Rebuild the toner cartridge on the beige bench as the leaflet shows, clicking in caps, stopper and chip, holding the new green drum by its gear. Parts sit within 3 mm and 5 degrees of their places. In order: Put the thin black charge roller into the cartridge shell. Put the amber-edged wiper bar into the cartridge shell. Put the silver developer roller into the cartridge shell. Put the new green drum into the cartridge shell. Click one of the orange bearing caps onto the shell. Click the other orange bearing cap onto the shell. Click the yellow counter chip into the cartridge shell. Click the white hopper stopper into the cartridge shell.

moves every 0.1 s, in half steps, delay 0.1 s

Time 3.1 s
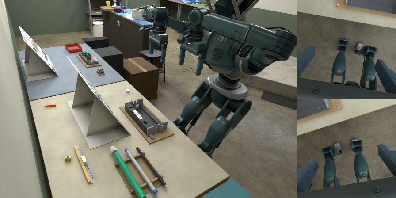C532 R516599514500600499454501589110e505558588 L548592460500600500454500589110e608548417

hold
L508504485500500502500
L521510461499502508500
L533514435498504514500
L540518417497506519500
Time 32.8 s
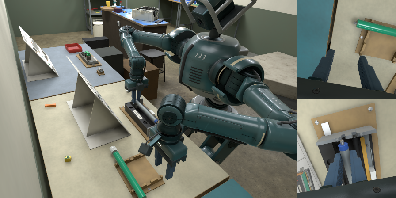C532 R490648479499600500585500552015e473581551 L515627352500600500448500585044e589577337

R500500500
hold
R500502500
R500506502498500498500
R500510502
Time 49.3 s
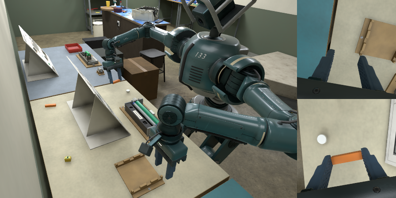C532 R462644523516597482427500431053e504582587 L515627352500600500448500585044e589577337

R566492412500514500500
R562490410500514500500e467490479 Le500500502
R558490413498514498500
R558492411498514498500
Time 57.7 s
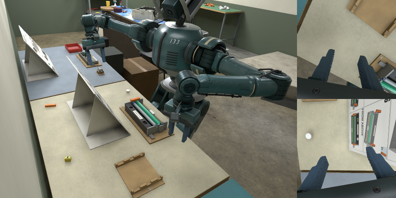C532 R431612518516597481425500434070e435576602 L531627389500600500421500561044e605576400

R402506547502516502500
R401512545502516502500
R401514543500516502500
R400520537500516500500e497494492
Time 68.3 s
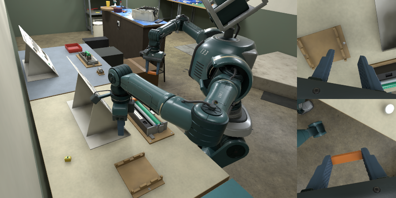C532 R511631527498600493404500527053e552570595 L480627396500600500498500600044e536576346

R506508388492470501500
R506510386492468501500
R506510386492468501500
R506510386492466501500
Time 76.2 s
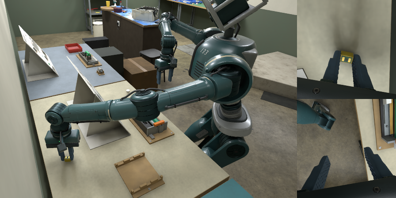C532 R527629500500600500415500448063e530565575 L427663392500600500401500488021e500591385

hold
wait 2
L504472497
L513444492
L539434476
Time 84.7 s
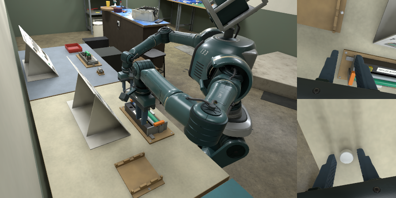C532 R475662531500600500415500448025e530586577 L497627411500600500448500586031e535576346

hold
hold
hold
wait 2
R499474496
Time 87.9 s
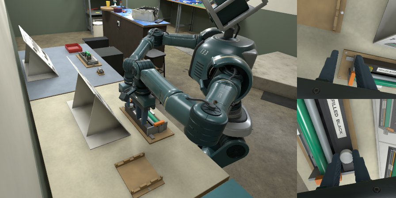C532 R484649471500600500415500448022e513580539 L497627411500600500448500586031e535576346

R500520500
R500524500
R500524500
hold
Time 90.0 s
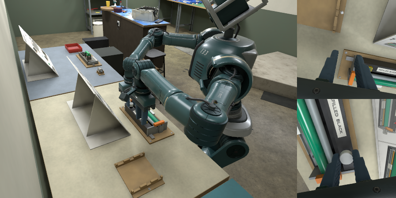C532 R484648471500600500415500448022e513580539 L497627411500600500448500586031e535576346

R502516500498500500518
R502512500
R500504502500500500500
hold
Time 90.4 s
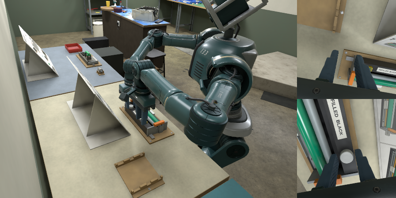C532 R484650471500600499415500448040e513581540 L497627411500600500448500586031e535576346

R500498500
R500484500
R500472500
R500478500
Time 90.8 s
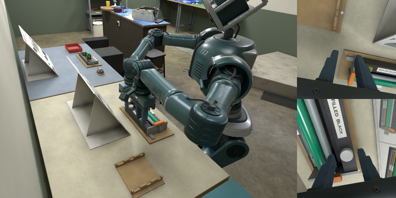C532 R484647471500600499415500448040e513579540 L497627411500600500448500586031e535576346

hold
hold
hold
R500500500502500500460
hold
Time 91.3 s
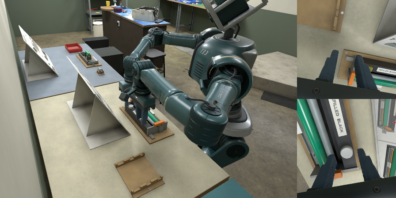C532 R484646471500600500415500448037e513579540 L497627411500600500448500586031e535576346

hold
hold
hold
hold
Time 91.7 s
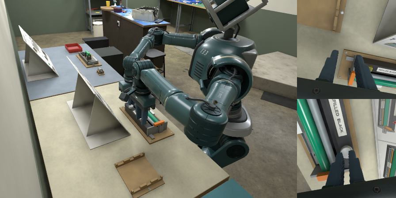C532 R484646471500600500415500448001e513579539 L497627411500600500448500586031e535576346

hold
hold
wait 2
R500508500
R500516500
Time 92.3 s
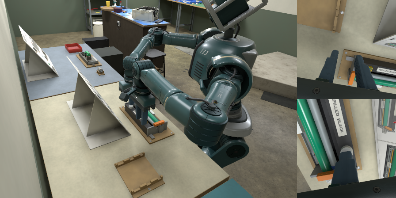C532 R484647471500600500415500448000e513579539 L497627411500600500448500586031e535576346

R500522500
R500520500
R500520500
R500526500500500500500
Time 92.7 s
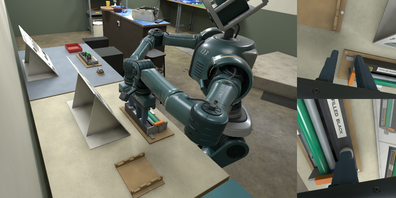C532 R484649471500600500415500448000e513580539 L498627411500600500448500586031e535576346

R500528500
hold
hold
R500506500
R500488500500500498540
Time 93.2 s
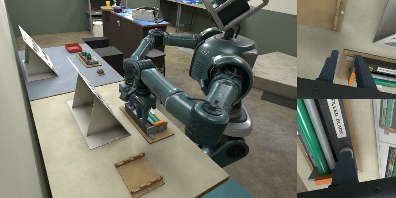C532 R484649471500600500415500448000e513580539 L498628411500600500448500586031e535576346

R500484498
hold
hold
R500500500
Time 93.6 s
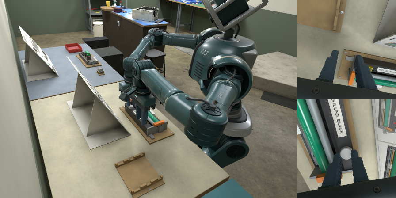C532 R484647471500600500415500448027e513580539 L497627411500600500448500586031e535576346

hold
hold
hold
R500502500
R500514500
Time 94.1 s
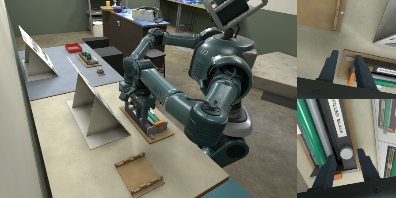C532 R484647471500600500415500448040e513579539 L497627411500600500448500586031e535576346

R500526500500500500460
R500522500
hold
hold
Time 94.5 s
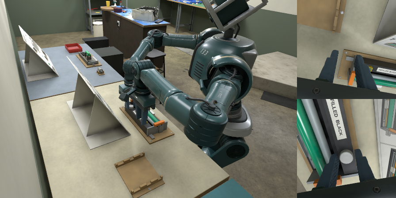C532 R484651471500600500415500448024e513581539 L497627411500600500448500586031e535576346

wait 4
R500496500
R500494500
hold
hold
R500494500500500502511
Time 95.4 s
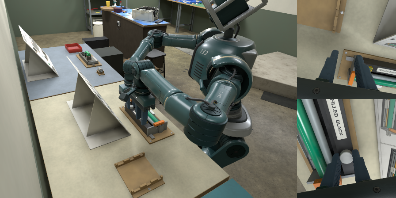C532 R484651471500600500415500448022e513581539 L497628411500600500448500586031e535576346

hold
R500498500500500500500
R500502500
R500486500
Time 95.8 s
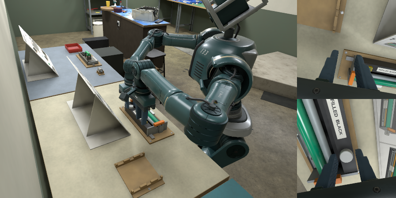C532 R484650471500600500415500448033e513581539 L497627411500600500448500586031e535576346

R502456500
R502426502
R507406505
R516400510
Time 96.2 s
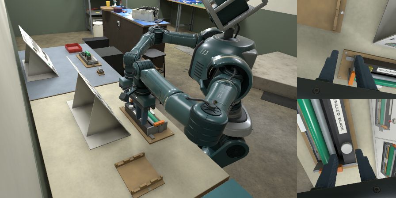C532 R485636471499600500415499448033e513574541 L497628411500600500448500586031e535576346

R529406516
R533430519
R533458519
R524484515
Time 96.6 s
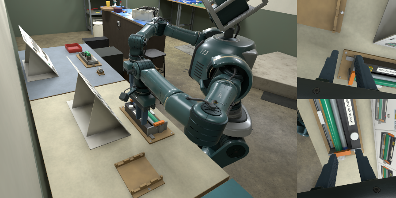C532 R491621475499600500415499448033e516565546 L497627411500600500448500586031e535576346

R511496506
hold
R500500500
hold
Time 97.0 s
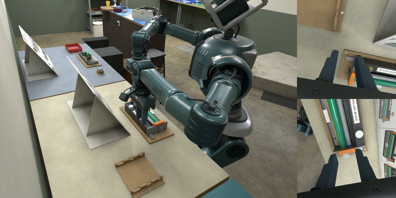C532 R493620476500600500415500448033e516565548 L497627411500600500448500586031e535576346

hold
hold
hold
hold
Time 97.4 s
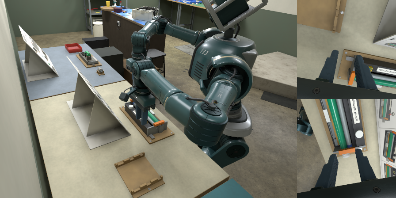C532 R493620476500600500415500448033e516565548 L497627411500600500448500586031e535576346

hold
hold
hold
hold
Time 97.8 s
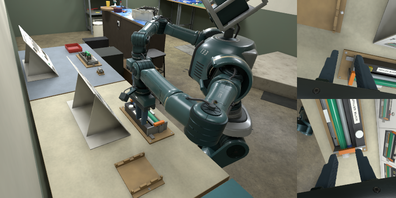C532 R493620476500600500415500448033e516565548 L497627411500600500448500586031e535576346

done
